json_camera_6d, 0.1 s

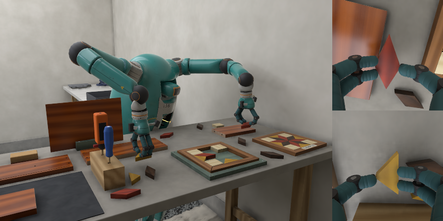R -96 172 1044, 2 98 20, 55 15 -82, 29, tips 0 -25 130, 12 21 130, -12 21 130. L 419 71 1407, 11 95 28, 59 17 -79, 29, tips 0 25 130, 12 -21 131, -12 -21 131. Base. Camera 432, -1 -98 -21
{"right": {"position": [-0.096, 0.172, 1.044], "rotation": [0.832, -0.123, 0.541, 0.555, 0.155, -0.818], "gripper": 0.029, "thumb": [0.000, -0.025, 0.130], "index": [0.012, 0.021, 0.130], "middle": [-0.012, 0.021, 0.130]}, "left": {"position": [0.419, 0.071, 1.407], "rotation": [0.799, -0.250, 0.548, 0.592, 0.166, -0.788], "gripper": 0.029, "thumb": [0.000, 0.025, 0.130], "index": [0.012, -0.021, 0.131], "middle": [-0.012, -0.021, 0.131]}, "base": [0.000, 0.000, 0.000]}

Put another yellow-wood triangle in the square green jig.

{"right": {"position": [-0.048, 0.165, 1.054], "rotation": [0.711, -0.145, 0.688, 0.703, 0.137, -0.697], "gripper": 0.014, "thumb": [0.000, -0.018, 0.127], "index": [0.012, 0.015, 0.128], "middle": [-0.012, 0.015, 0.128]}, "left": {"position": [0.420, 0.071, 1.407], "rotation": [0.799, -0.249, 0.548, 0.593, 0.167, -0.788], "gripper": 0.014, "thumb": [0.000, 0.011, 0.123], "index": [0.012, -0.010, 0.126], "middle": [-0.012, -0.009, 0.125]}, "base": [0.000, 0.000, 0.000]}
